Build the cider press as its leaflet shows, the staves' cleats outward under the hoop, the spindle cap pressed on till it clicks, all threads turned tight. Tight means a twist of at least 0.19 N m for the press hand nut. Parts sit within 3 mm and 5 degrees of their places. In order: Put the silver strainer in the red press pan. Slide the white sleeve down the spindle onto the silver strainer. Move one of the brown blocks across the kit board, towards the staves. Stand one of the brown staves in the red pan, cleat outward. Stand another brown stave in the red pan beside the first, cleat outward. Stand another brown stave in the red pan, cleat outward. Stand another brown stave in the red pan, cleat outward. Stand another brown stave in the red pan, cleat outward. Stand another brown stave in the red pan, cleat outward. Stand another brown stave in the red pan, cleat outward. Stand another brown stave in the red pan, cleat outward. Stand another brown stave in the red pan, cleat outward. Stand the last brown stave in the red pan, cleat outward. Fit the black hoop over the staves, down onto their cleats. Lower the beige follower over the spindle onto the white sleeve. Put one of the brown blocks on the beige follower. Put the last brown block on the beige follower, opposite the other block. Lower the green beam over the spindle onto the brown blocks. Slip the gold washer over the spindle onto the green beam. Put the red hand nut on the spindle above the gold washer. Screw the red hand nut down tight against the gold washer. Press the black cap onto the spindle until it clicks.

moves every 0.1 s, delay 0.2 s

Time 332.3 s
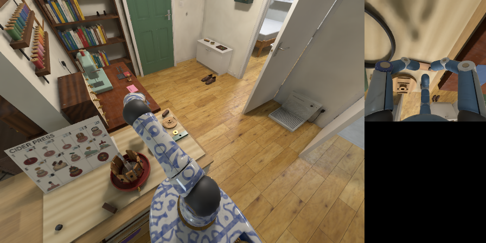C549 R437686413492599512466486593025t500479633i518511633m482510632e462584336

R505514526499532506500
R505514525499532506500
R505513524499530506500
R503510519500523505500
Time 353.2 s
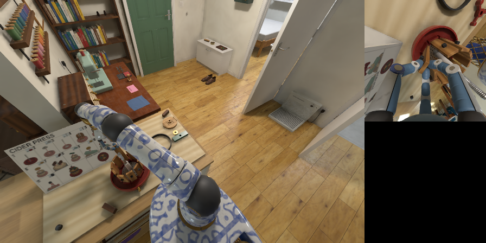C549 R406670353529593479553465423010t500487647i510508646m490508646e450582320

R518496487511501515500
R518498488511501515500
R516500489510501514500e528463486
R513501491507500510500e523475493
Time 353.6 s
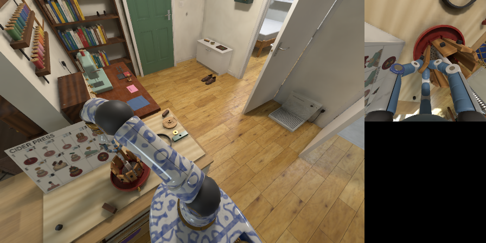C549 R411669349510599493556489418010t500487647i510508646m490508646e461559311

R510502493505500507500e516485497
R505501496503500504500
hold
R500500500
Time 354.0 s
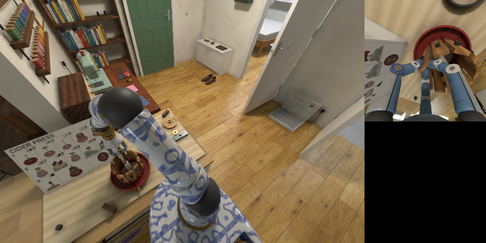C549 R416669346497600502556504417010t500487647i510508646m490508646e467552309

hold
hold
hold
R501501500
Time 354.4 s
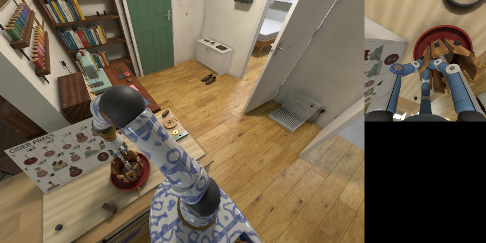C549 R416669346495600503556506417010t500487647i510508646m490508646e468551309

R502503499499500499500
R502504499
R501505499498500499500
R501506499497500499500
R501506500498500499500e499505509
